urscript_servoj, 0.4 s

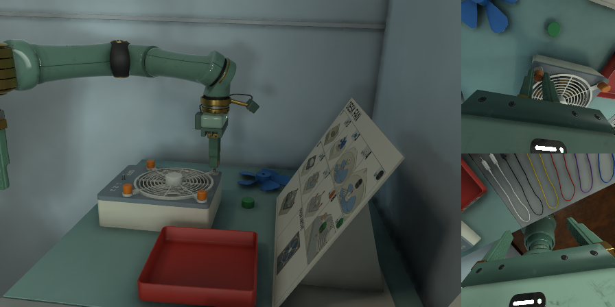R joints 129 29 -96 110 -101 108 -134, 440 -87 1014, 0 0 -100, 0 -100 0, 110. L joints 106 76 -94 91 125 -108 64, 496 492 883, 0 0 -100, 26 -97 0, 18. Torso joints 218. Base. Camera 861 -351 1205, -34 89 -31, 93 37 3
servoj([2.2565, 0.5017, -1.6677, 1.9266, -1.7641, 1.8834, -2.3425]) # right
rq_move(0) # right
servoj([1.8553, 1.3199, -1.6365, 1.5811, 2.1801, -1.8835, 1.1235]) # left
rq_move(214) # left
set_torso([0.218])
set_base([0.000, 0.000, 0.0000])

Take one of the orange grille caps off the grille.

servoj([2.2559, 0.5019, -1.6682, 1.9255, -1.7642, 1.8833, -2.3438]) # right
servoj([1.8607, 1.2819, -1.6304, 1.5217, 2.1932, -1.9018, 1.1118]) # left
rq_move(255) # left
